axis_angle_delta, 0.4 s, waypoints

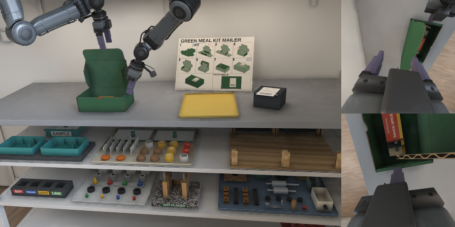R 295 -123 85, 1 39 -92, 100 -2 0, 0. L 378 -4 305, 24 -1 -97, -97 2 -24, 78. Base. Camera -1118 -590 534, 91 18 -36, 16 -98 -6

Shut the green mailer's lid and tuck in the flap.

right position: -0.1 -0.1 -0.4; rotation: -0.96 -0.05 -0.27 0.7
left position: -1.8 0.1 -4.4; rotation: 0.02 1.00 0.02 7.5; gripper: 7.8
base: 0.0 0.0 0.0
